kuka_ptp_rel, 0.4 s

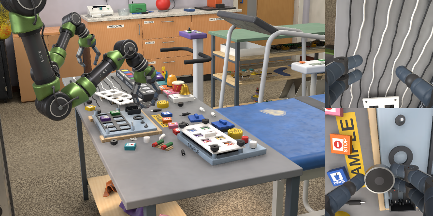R joints -20 4 119 -12 -84 -164, 504 -94 877, 1 0 -100, -100 -1 -1, 34, tips 0 -27 145, 12 24 147, -12 25 147. L joints 55 10 121 28 -100 146, 376 546 930, 0 0 -100, 99 14 0, 46, tips 0 32 145, 12 -31 147, -12 -31 147. Torso joints 577. Base. Camera 69 -1721 1387, 28 91 -30, 95 -30 -3

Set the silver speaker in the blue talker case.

R: PTP_REL {A1 -0.44, A2 -4.11, A3 2.80, A4 -0.30, A5 1.17, A6 0.64}
R: GRIP(19.0)
L: PTP_REL {A1 -0.07, A2 0.04, A3 -0.09, A4 -0.06, A5 0.05, A6 0.02}
L: GRIP(45.6)
